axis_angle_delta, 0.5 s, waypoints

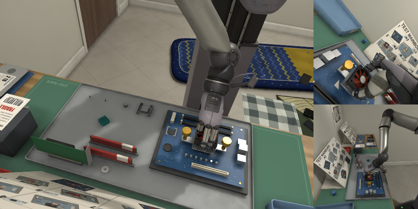R 473 -188 875, 0 -1 -100, 96 -27 0, 54, tips 13 5 105, 20 71 105, 6 71 106, -9 36 47. Base. Camera 832 -347 1361, -69 4 -73, 0 100 6

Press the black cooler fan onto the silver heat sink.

position: 0.0 0.0 -0.5; gripper: 3.8; thumb: 0.2 2.7 -0.4; index: -0.1 -1.3 -0.2; middle: -0.1 -1.3 -0.3; ring: 0.0 0.0 0.1
base: 0.0 0.0 0.0
